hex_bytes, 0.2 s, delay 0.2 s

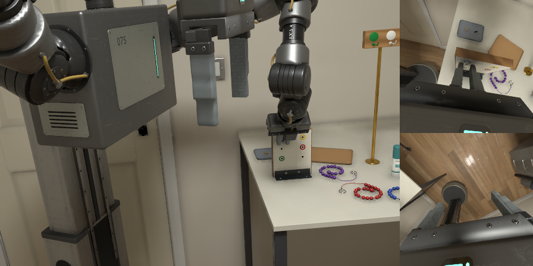R 21 108 437, 0 100 0, -36 0 -93, 110. L 215 408 1084, -1 75 66, 100 0 2, 15. Base. Camera 536, -3 32 95, 100 8 0

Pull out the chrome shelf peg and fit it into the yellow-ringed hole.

8008008008008008000007FC7F67FF800800800FFF800800800
